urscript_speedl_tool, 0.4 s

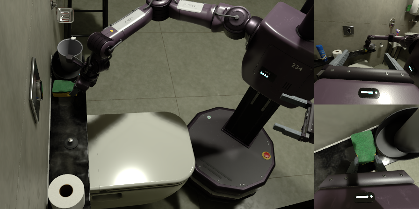R -175 1117 831, -46 89 8, 15 -1 99, 46. L 478 757 541, -92 7 39, 40 3 92, 110. Camera 1150, 12 81 57, 99 -14 0

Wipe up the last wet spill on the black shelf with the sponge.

speedl(in_tool([-0.016, -0.001, 0.027, 0.01, 0.00, -0.02]), a=5) # right
rq_move(152) # right
speedl(in_tool([0.000, 0.000, 0.000, 0.00, 0.00, 0.00]), a=5) # left
rq_move(0) # left
